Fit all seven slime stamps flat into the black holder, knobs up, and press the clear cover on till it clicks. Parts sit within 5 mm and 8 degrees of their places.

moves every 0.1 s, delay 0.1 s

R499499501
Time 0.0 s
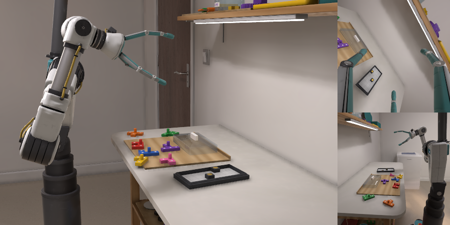C511 R492530602586538535549460423175t500404700i583548700m417548700e405583552

hold
R499499501501500500500
R500501502503500501500
R502502503506500502500e504509505
R504504504509501504500
R505506506512501505500e508514507
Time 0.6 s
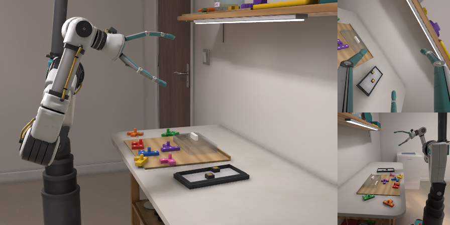C511 R493530603585538536550463422175t500404700i583548700m417548700e406584552

R506508507515501507500e508516508
R508509509518500508500e511519510
R511511512520500509500e514520512
R512512515522500511500e516521513
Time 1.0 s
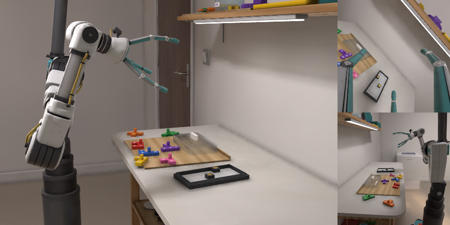C511 R495533605583538542551481416175t500404700i583548700m417548700e409587554

R513512518524499512500e520523516
R515512522526498514500e523523518
R516512527527498516500e526524520
R517511532528497518500e530523521
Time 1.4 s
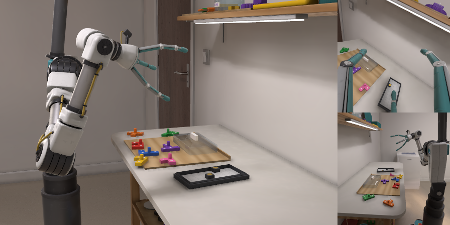C511 R500538611577536553552512416175t500404700i583548700m417548700e416594559

R517510538528496520500e533522524
R518508543528494521500e537521526
R518506550528493523500e540518529
R516503556527491525500e544516531
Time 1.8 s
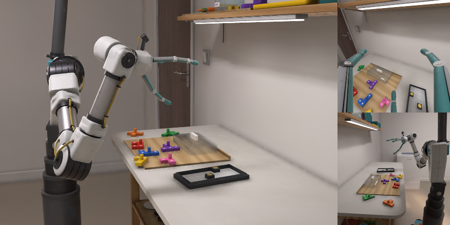C511 R505542624566532568548551429175t500404700i583548700m417548700e427601566

R514500563525490527500e547512534
R511496569522488529500e550508536
R507493575519487530500e551503538
R502491580516486532500e552498540
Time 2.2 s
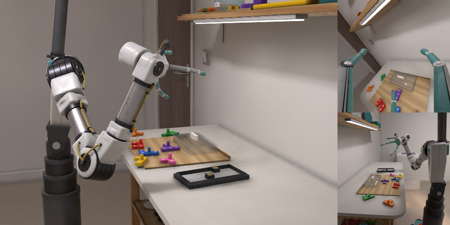C511 R510542646547527584533583455175t500404700i583548700m417548700e444605577

R495489584513486533500e553494542
R489487587508485533500e553488543
R482486589504485533500e552482544
R475486589499485532500e551475545
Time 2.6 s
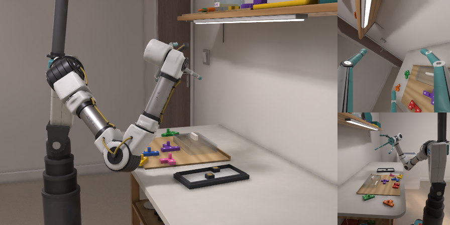C511 R508539675521526594503596473175t500404700i583548700m417548700e463602591

R467489589494487532500
R461492587489488530500
R456496583484490528500
R452501578480493526500e538455543
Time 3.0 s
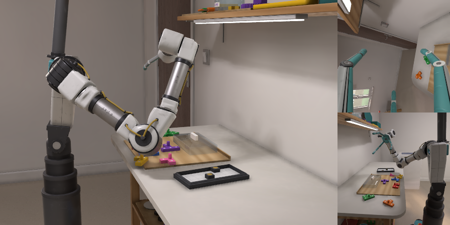C511 R496536706493534594472589465175t500404700i583548700m417548700e481592607

R450507573477496524500e533451541
R449514566474499521500e528449538
R450521559472502518500e524448539
R452527551470506514500e520447537
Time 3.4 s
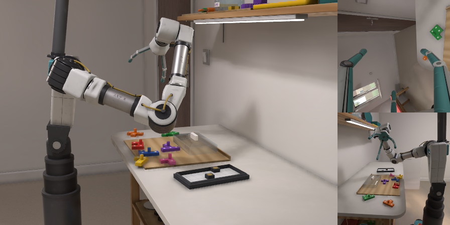C511 R478539731474552581451565442175t500404700i583548700m417548700e494575623

R456532544469509511500e515446536
R461536536469512508500e511446533
R467540529470514506500e506447532
R473542523471517503500e503450530
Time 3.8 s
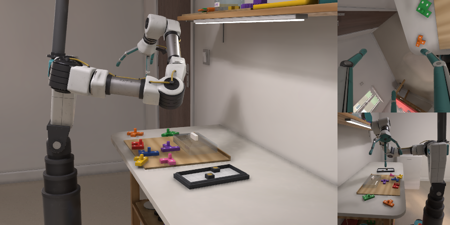C511 R463552746470574560438532429175t500404700i583548700m417548700e500555637

R479542517472519501500e499451531
R484541513474520500500e497455528
R488540510476521499500e495458526
R492538507479521498500e493461524
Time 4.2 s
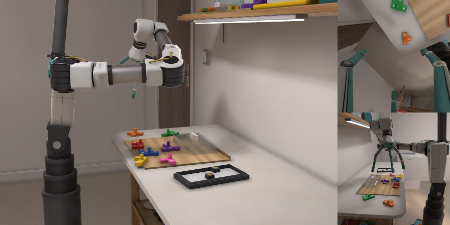C511 R455568751478590537422507437175t500404700i583548700m417548700e500538649

R496535505481521497500e491465525
R498532503483521496500e490469524
R501529502485520496500e490472521
R503526501487518495500e490475519
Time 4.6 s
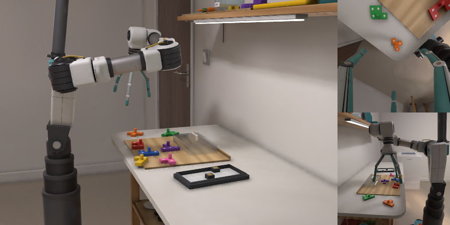C511 R454581752488598518409496459175t500404700i583548700m417548700e497525658

R504523500490517495500e491480516
R505519499491515495500e492483513
R505515499493513496500e493486510
R505512499494510496500e494489509
